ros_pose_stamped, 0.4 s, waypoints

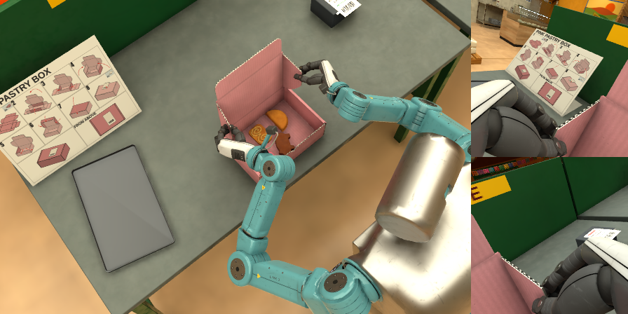R 639 -135 208, 75 43 -49, 50 -87 0, 0, tips 16 39 124, 19 54 125, 5 52 125. L 642 132 208, 74 -45 -50, -52 -85 0, 0, tips 16 -40 125, 21 -54 125, 5 -52 125. Base. Camera 66 491 1527, 34 -22 -91, -65 -76 -6
right_pose: {position: {x: 0.6391, y: -0.1352, z: 0.2081}, orientation: {x: -0.835, y: -0.222, z: -0.486, w: 0.129}}
right_gripper: {position: 0.0000}
right_thumb: {thumb_x: 0.0164, thumb_y: 0.0395, thumb_z: 0.1242}
right_index: {index_x: 0.0194, index_y: 0.0536, index_z: 0.1255}
right_middle: {middle_x: 0.0046, middle_y: 0.0518, middle_z: 0.1247}
left_pose: {position: {x: 0.6424, y: 0.1319, z: 0.2079}, orientation: {x: 0.832, y: -0.235, z: 0.483, w: 0.137}}
left_gripper: {position: 0.0000}
left_thumb: {thumb_x: 0.0163, thumb_y: -0.0405, thumb_z: 0.1246}
left_index: {index_x: 0.0207, index_y: -0.0543, index_z: 0.1255}
left_middle: {middle_x: 0.0048, middle_y: -0.0525, middle_z: 0.1245}
base: {forward: 0.0000, left: 0.0000, turn_left: 0.000}

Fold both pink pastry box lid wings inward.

right_pose: {position: {x: 0.6383, y: -0.1166, z: 0.2063}, orientation: {x: -0.844, y: -0.194, z: -0.487, w: 0.110}}
right_thumb: {thumb_x: 0.0174, thumb_y: 0.0588, thumb_z: 0.1162}
right_index: {index_x: 0.0195, index_y: 0.0395, index_z: 0.1195}
right_middle: {middle_x: 0.0047, middle_y: 0.0460, middle_z: 0.1227}
left_pose: {position: {x: 0.6416, y: 0.1137, z: 0.2068}, orientation: {x: 0.844, y: -0.202, z: 0.483, w: 0.119}}
left_thumb: {thumb_x: 0.0172, thumb_y: -0.0603, thumb_z: 0.1163}
left_index: {index_x: 0.0199, index_y: -0.0417, index_z: 0.1201}
left_middle: {middle_x: 0.0049, middle_y: -0.0470, middle_z: 0.1217}
base: {forward: 0.0000, left: 0.0001, turn_left: 0.000}
